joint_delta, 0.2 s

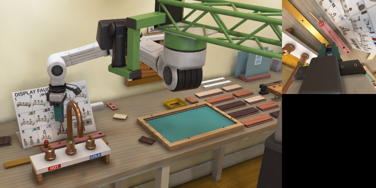R joints 25 92 -104 84 -86 76 -161, 827 167 941, 1 1 -100, 64 -77 0, 20. Torso joints 435. Base. Camera -320 948 1670, 60 -68 -41, -74 -67 3

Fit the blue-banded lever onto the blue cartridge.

R546531514606509509556480 B500500500
